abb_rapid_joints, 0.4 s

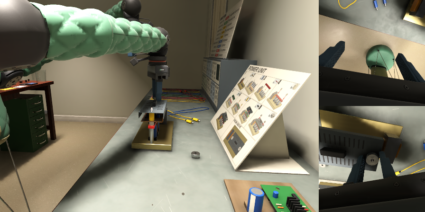R joints 103 18 -93 88 -78 91 -131, 802 79 947, 0 0 -100, -35 94 0, 32. L joints 133 56 -110 109 116 -97 51, 672 314 1105, 0 0 -100, 0 -100 0, 110. Torso joints 473. Camera 841 -711 1107, -4 97 -24, 100 4 1
T_ROB_R: MoveAbsJ [103.2,18.5,-93.0,88.0,-77.7,91.3,-130.9], vmax, fine, tool0;
T_ROB_R: g_MoveTo 31.6;
T_ROB_L: MoveAbsJ [132.6,56.0,-110.2,109.2,116.4,-97.5,50.8], vmax, fine, tool0;
T_ROB_L: g_MoveTo 110.0;
Set_torso [473.3];

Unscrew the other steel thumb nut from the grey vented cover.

T_ROB_R: MoveAbsJ [106.0,18.2,-97.0,88.0,-74.9,88.5,-79.8], vmax, fine, tool0;
T_ROB_L: MoveAbsJ [132.5,56.0,-110.3,109.3,116.3,-97.4,50.8], vmax, fine, tool0;
Set_torso [474.6];
